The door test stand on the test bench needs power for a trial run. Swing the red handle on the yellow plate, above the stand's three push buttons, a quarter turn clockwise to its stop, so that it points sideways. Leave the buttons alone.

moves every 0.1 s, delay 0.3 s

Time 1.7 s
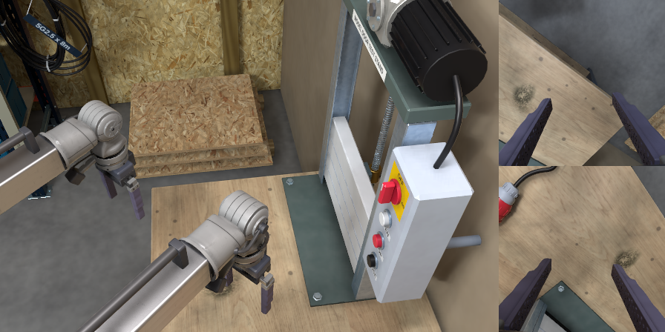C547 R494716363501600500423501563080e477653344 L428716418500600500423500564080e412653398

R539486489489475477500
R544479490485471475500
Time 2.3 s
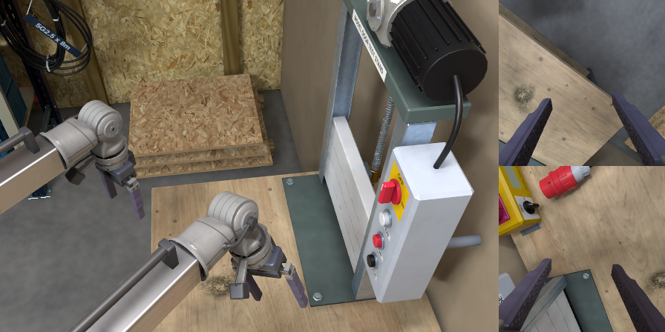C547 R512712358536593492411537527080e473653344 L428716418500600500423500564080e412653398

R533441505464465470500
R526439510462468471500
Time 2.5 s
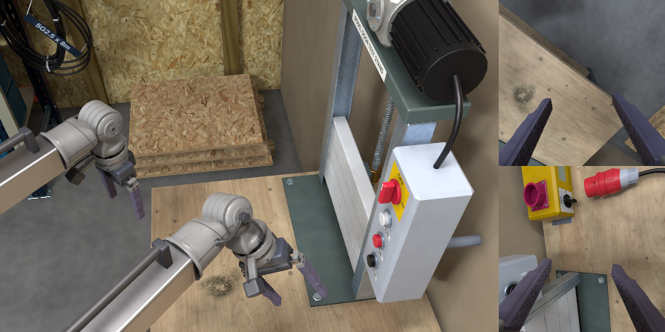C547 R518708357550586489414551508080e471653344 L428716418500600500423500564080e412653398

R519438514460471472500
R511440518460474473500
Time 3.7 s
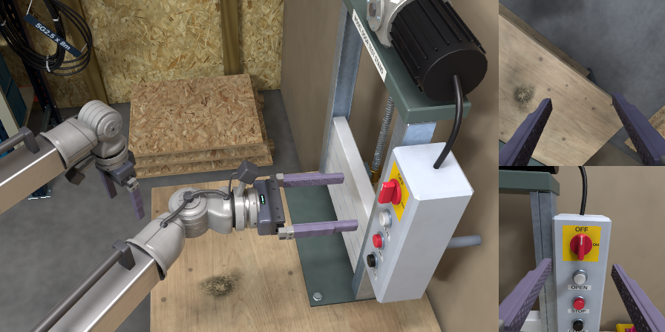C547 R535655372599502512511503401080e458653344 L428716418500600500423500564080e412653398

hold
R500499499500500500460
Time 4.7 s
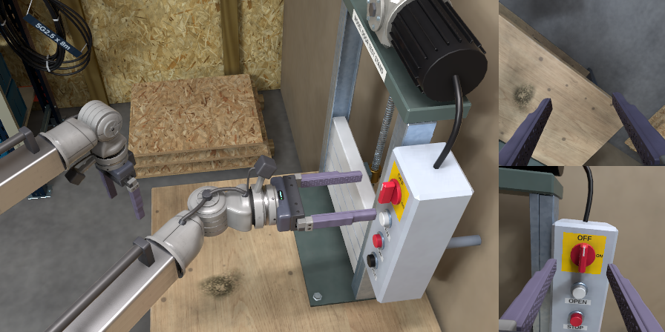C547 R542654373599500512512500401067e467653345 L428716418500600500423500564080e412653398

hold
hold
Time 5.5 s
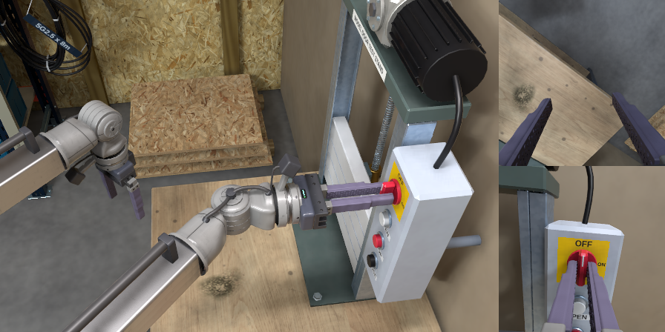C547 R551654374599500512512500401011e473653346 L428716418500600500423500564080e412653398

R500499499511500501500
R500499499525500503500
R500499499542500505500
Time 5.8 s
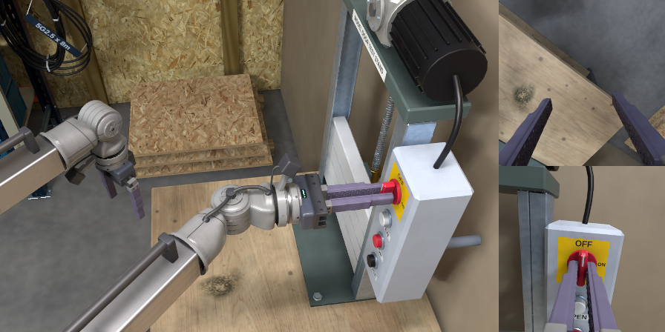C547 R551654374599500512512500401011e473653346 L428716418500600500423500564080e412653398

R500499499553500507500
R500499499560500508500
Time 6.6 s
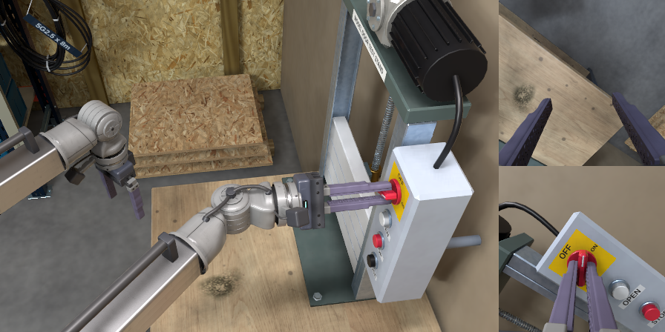C547 R551654374599500512505590457011e473653346 L428716418500600500423500564080e412653398

R500500499513500502500
R500500499506500501500
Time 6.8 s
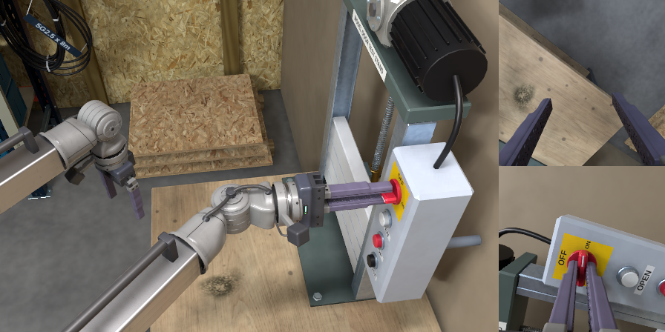C547 R551654374599500512502599486011e473653346 L428716418500600500423500564080e412653398

hold
hold
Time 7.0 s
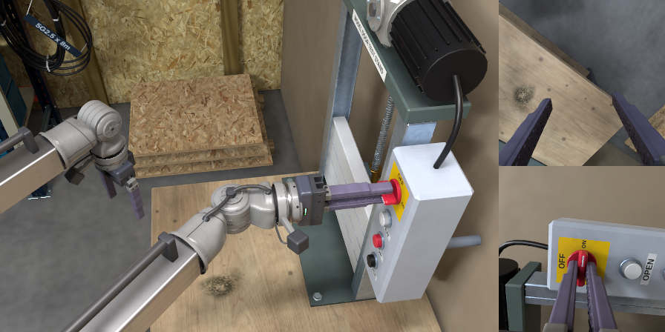C547 R551654374599500512500600500011e473653346 L428716417500600500423500564080e412653398

hold
R500500499502500500510
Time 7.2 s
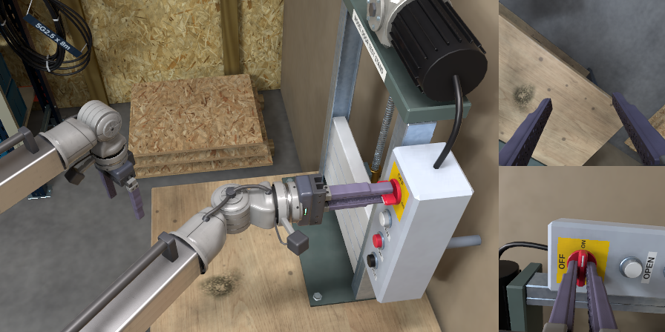C547 R551654374599500512500600502011e473653346 L428716418500600500423500564080e412653398

R500500499502500500506
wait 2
R499498499
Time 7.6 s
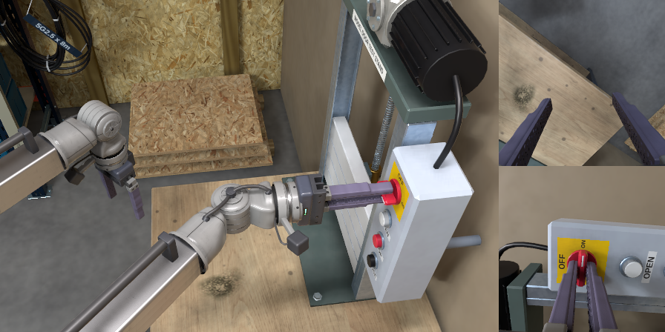C547 R551654374599500512500600502011e473653346 L428716417500600500423500564080e412653398

hold
hold
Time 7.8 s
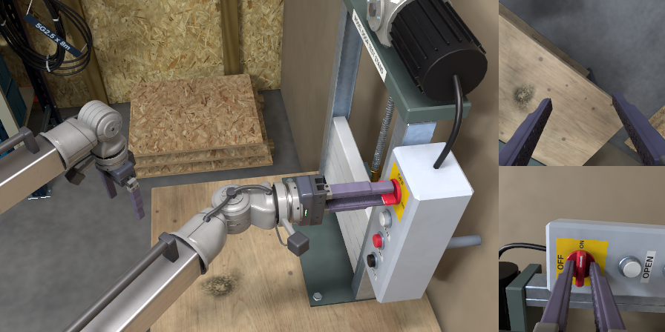C547 R551654374599500512499600503021e473653346 L428716418500600500423500564080e412653398

hold
R494498498500500500538
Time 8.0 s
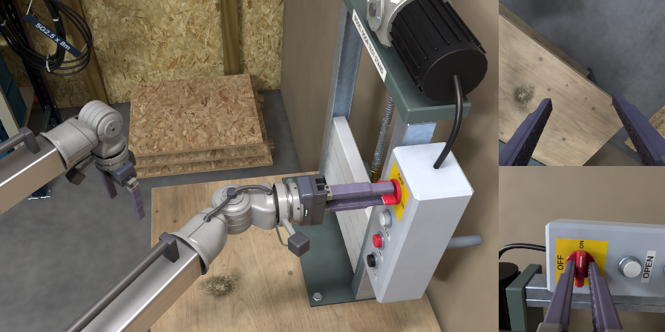C547 R551654374599500512499600503017e473653346 L428716418500600500423500564080e412653398

R483498497
R469498495
R456498494
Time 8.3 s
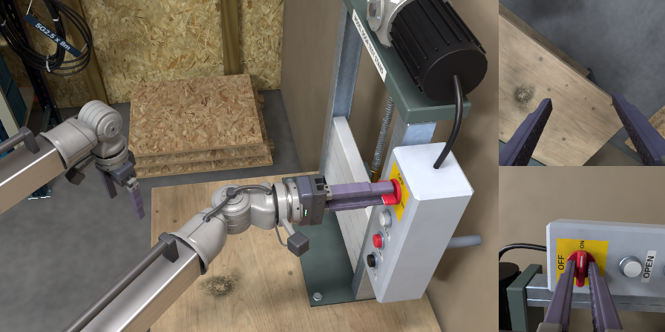C547 R551654374599500512500600503017e473653346 L428716418500600500423500564080e412653398

R453498493
R460499494
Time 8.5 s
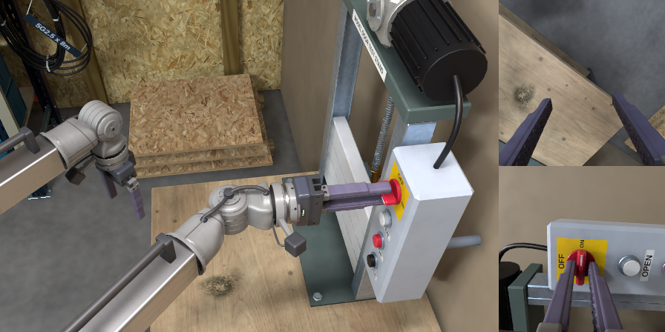C547 R549654373599500512500600503022e471653346 L428716418500600500423500564080e412653398

R474499495
hold
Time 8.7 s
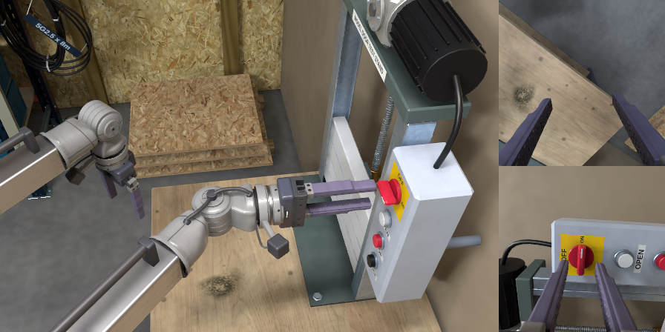C547 R542654373599500512500600503040e465653344 L428716418500600500423500564080e412653398

hold
hold
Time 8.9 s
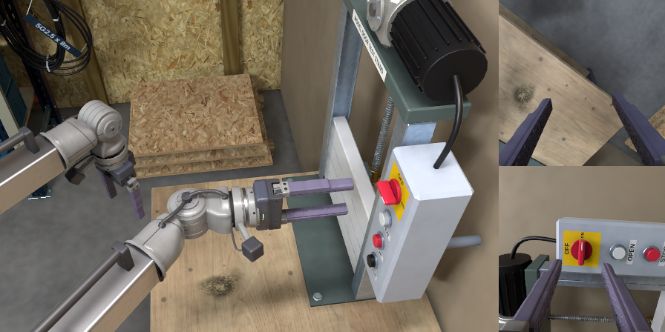C547 R533654371599500512500600503055e457653343 L428716418500600500423500564080e412653398

hold
R499498499
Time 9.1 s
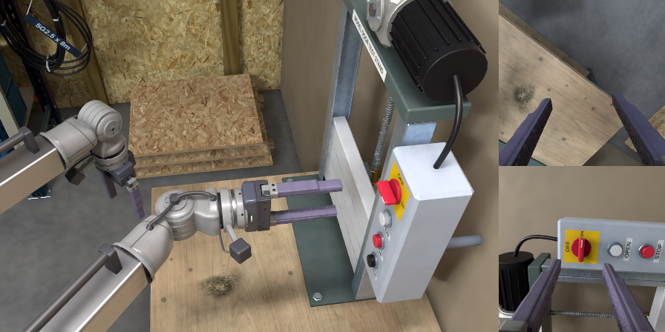C547 R530654371599500512499600503055e454653342 L428716418500600500423500564080e412653398

hold
hold
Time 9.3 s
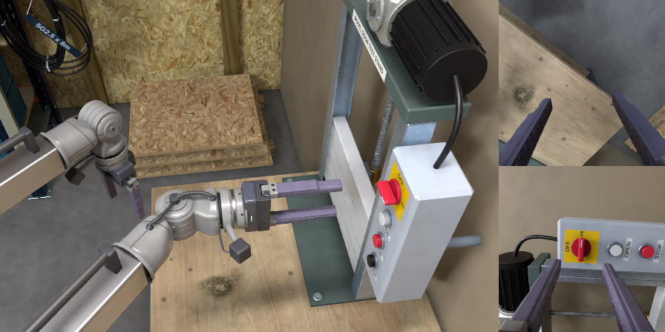C547 R530654371599500512500600503055e454653342 L428716418500600500423500564080e412653398

R498498498
hold
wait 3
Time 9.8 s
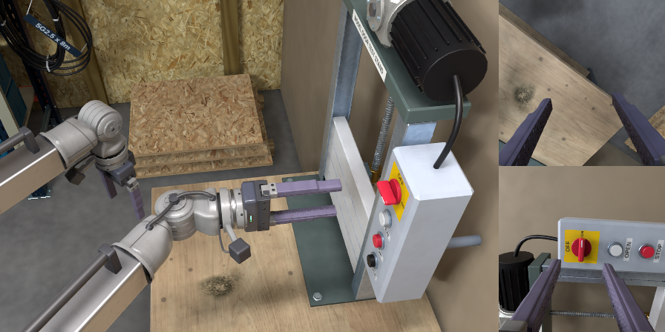C547 R530654371599500512500600503055e454653342 L428716418500600500423500564080e412653398

hold
hold
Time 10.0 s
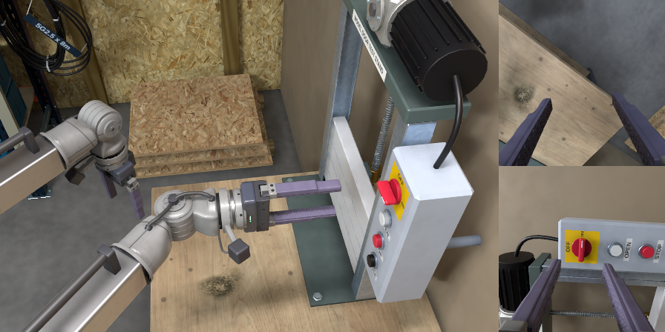C547 R530654371599500512500600503055e454653342 L428716418500600500423500564080e412653398

hold
hold
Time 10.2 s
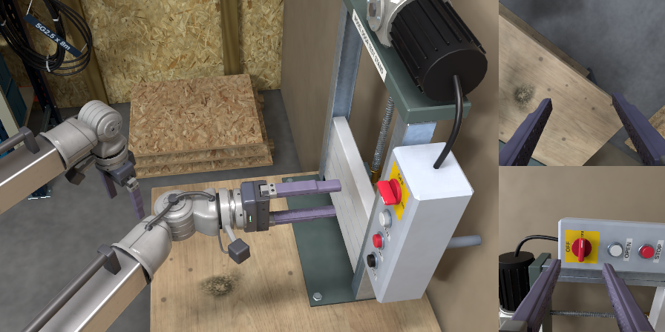C547 R530654371599500512500600503055e454653342 L428716418500600500423500564080e412653398

hold
hold
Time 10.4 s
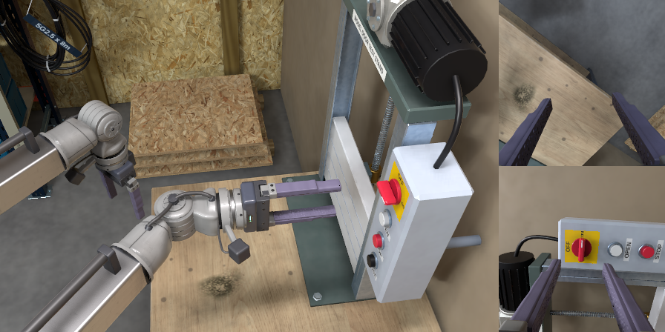C547 R530654371599500512500600503055e454653342 L428716418500600500423500564080e412653398

hold
hold
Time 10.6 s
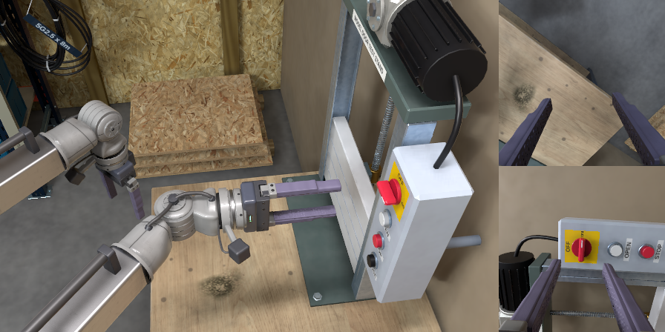C547 R530654371599500512500600503055e454653342 L428716418500600500423500564080e412653398

done
